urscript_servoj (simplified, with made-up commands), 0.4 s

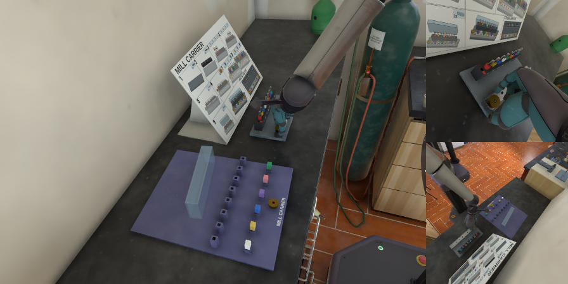R joints 31 48 34 113 82 -51 -46, 513 -112 49, 0 0 -100, 49 -87 0, 23, tips 15 21 124, 15 73 125, 6 43 74, -10 41 65, -22 40 58. Torso joints 749. Base. Camera 339 593 673, 38 -63 -68, -90 -41 -13
servoj([0.5478, 0.8343, 0.5987, 1.9706, 1.4357, -0.8979, -0.7961])
rq_move(195)
set_thumb([0.015, 0.021, 0.124])
set_index([0.015, 0.073, 0.125])
set_middle([0.006, 0.043, 0.074])
set_ring([-0.010, 0.041, 0.065])
set_little([-0.022, 0.040, 0.058])
set_torso([0.749])
set_base([0.000, 0.000, 0.0000])

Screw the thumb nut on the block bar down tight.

servoj([0.7733, 0.7900, 0.5993, 2.0825, 0.8109, -0.4539, -1.0178])
rq_move(196)
set_ring([-0.010, 0.040, 0.066])
set_little([-0.022, 0.040, 0.059])
set_base([0.000, 0.000, -0.0005])
